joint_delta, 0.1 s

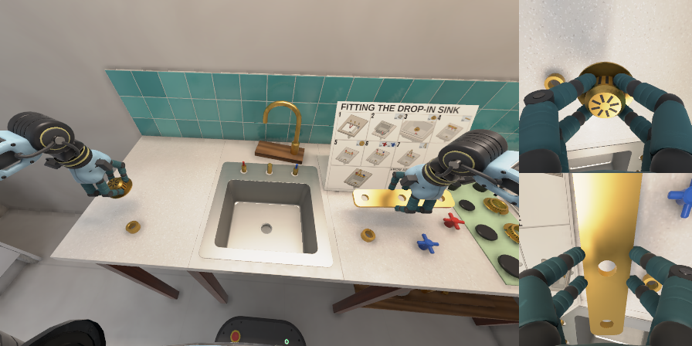R joints 67 80 -70 114 -106 81 33, 466 -373 994, 23 -8 -97, -97 -4 -23, 44, tips 18 -28 130, 19 32 131, -19 32 131, -19 -29 130. L joints 76 90 -79 108 -96 78 23, 440 449 1003, 19 3 -98, 98 7 19, 17, tips 19 16 130, 19 -17 130, -19 -19 130, -19 18 130. Torso joints 747. Base. Head 4 49. Camera 132 6 1444, 66 5 -75, 8 -100 0

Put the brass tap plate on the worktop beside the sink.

R498547507581435462551485t500516496i500473492m500477494r500521494 L493501512650438476685485t499486494i500523489m500524489r500475488 B500500500
